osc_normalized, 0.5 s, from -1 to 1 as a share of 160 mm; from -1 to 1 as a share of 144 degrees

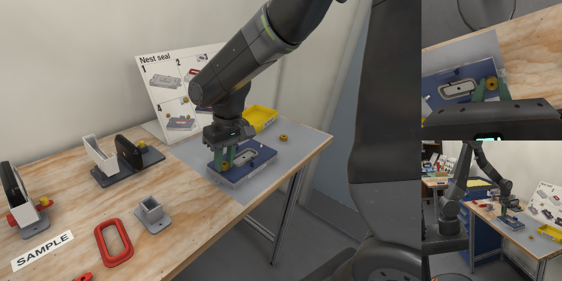R 461 34 48, 0 0 -100, -6 100 0, 25. Base. Camera 42 321 440, 73 -43 -53, -49 -87 2

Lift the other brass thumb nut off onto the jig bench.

[-0.003, -0.001, -0.001, 0.000, 0.000, -0.034, 0.27, 0.000, 0.000, 0.000]
